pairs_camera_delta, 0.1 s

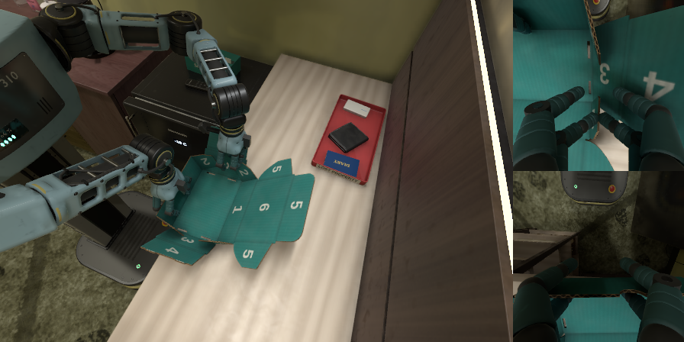R -227 81 706, -4 53 84, 31 -80 52, 52, tips 18 -34 131, 19 35 131, -19 34 131, -19 -33 131. L -68 -26 728, -6 57 82, 31 -77 56, 35, tips 19 26 131, 19 -26 131, -19 -7 127, -19 7 127. Base. Camera 1534, 4 -54 -84

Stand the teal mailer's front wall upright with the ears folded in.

R: position x=+19 y=+11 z=-1 rotation rx=+0.1 ry=-0.4 rz=-0.3 grip=-2 thumb thumb_x=+0 thumb_y=+0 thumb_z=+0 index index_x=+0 index_y=-2 index_z=+0 middle middle_x=+0 middle_y=+1 middle_z=+0 ring ring_x=+0 ring_y=+0 ring_z=+0 | L: position x=+19 y=+7 z=-3 rotation rx=+0.0 ry=-0.3 rz=-0.4 grip=+1 thumb thumb_x=+0 thumb_y=+0 thumb_z=+0 index index_x=+0 index_y=+0 index_z=+0 middle middle_x=+0 middle_y=+12 middle_z=-7 ring ring_x=+0 ring_y=-13 ring_z=-7 | base forward=+0 left=+0 turn_left=+0.0
